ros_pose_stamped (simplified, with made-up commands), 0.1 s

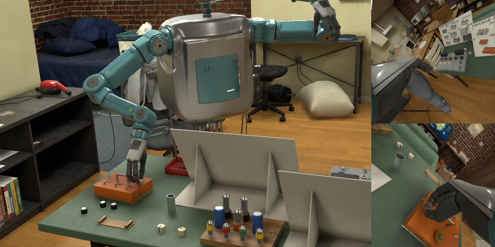R 386 -469 71, -1 -1 -100, 66 -75 0, 21, tips 15 29 124, 23 66 125, 5 64 124. L 415 315 492, 0 0 -100, -100 0 0, 96, tips 15 12 123, 21 -106 124, 4 -106 125. Base. Camera 1996 -953 807, -88 37 -31, 41 91 -6
right_pose: {position: {x: 0.3858, y: -0.4692, z: 0.0708}, orientation: {x: 0.937, y: 0.351, z: -0.004, w: 0.003}}
right_gripper: {position: 0.0214}
right_thumb: {thumb_x: 0.0155, thumb_y: 0.0287, thumb_z: 0.1239}
right_index: {index_x: 0.0235, index_y: 0.0658, index_z: 0.1254}
right_middle: {middle_x: 0.0054, middle_y: 0.0645, middle_z: 0.1243}
left_pose: {position: {x: 0.4152, y: 0.3151, z: 0.4917}, orientation: {x: 0.707, y: -0.707, z: 0.000, w: 0.000}}
left_gripper: {position: 0.0960}
left_thumb: {thumb_x: 0.0152, thumb_y: 0.0120, thumb_z: 0.1231}
left_index: {index_x: 0.0212, index_y: -0.1057, index_z: 0.1242}
left_middle: {middle_x: 0.0041, middle_y: -0.1062, middle_z: 0.1253}
base: {forward: 0.0000, left: 0.0000, turn_left: 0.000}

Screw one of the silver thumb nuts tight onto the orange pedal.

right_pose: {position: {x: 0.3848, y: -0.4692, z: 0.0758}, orientation: {x: 0.885, y: 0.465, z: -0.003, w: 0.003}}
right_gripper: {position: 0.0272}
right_thumb: {thumb_x: 0.0154, thumb_y: 0.0263, thumb_z: 0.1239}
right_index: {index_x: 0.0235, index_y: 0.0681, index_z: 0.1254}
right_middle: {middle_x: 0.0059, middle_y: 0.0685, middle_z: 0.1248}
left_pose: {position: {x: 0.4149, y: 0.3153, z: 0.4917}, orientation: {x: 0.707, y: -0.707, z: 0.000, w: 0.000}}
base: {forward: 0.0001, left: 0.0000, turn_left: 0.000}
